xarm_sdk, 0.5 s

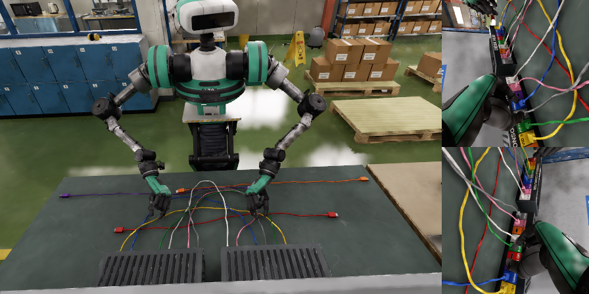R 509 -208 89, 63 -29 -72, 42 91 1, 9, tips 15 30 124, 16 64 126, 7 42 73, -10 40 66, -21 39 59. L 530 170 92, 68 20 -71, -28 96 1, 9, tips 15 -30 125, 15 -63 125, 7 -44 74, -10 -40 66, -21 -39 59. Base. Camera 1079 38 795, -81 0 -59, 2 100 -3
right.set_servo_cartesian([508.5, -207.9, 89.2, 179.6, 44.2, 154.6])
right.set_gripper_position(79)
right.move_thumb(15.3, 29.6, 124.2)
right.move_index(15.7, 64.5, 125.6)
right.move_middle(6.5, 42.4, 72.6)
right.move_ring(-10.1, 40.1, 65.8)
right.move_little(-21.4, 38.8, 58.9)
left.set_servo_cartesian([530.4, 169.7, 92.3, 179.5, 44.9, -164.3])
left.set_gripper_position(78)
left.move_thumb(14.8, -29.8, 124.6)
left.move_index(15.2, -63.3, 125.1)
left.move_middle(6.6, -43.9, 74.2)
left.move_ring(-9.8, -40.2, 65.8)
left.move_little(-21.5, -38.9, 59.4)
base.move(0.0, 0.0, 0.0)

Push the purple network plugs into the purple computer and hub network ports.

right.set_servo_cartesian([459.1, -318.0, 82.1, 179.8, 44.3, 136.2])
right.move_thumb(15.1, 30.1, 124.9)
right.move_index(15.6, 63.5, 125.6)
right.move_middle(6.4, 42.8, 73.6)
right.move_ring(-10.1, 40.2, 66.3)
right.move_little(-20.8, 38.9, 58.6)
left.set_servo_cartesian([480.0, 162.0, 85.5, 179.4, 45.3, -147.0])
left.set_gripper_position(79)
left.move_thumb(14.7, -29.7, 124.6)
left.move_index(14.7, -63.8, 125.1)
left.move_middle(6.5, -44.0, 74.5)
left.move_ring(-9.9, -40.3, 65.9)
left.move_little(-21.0, -38.9, 59.3)
base.move(-0.1, 0.0, 0.0)
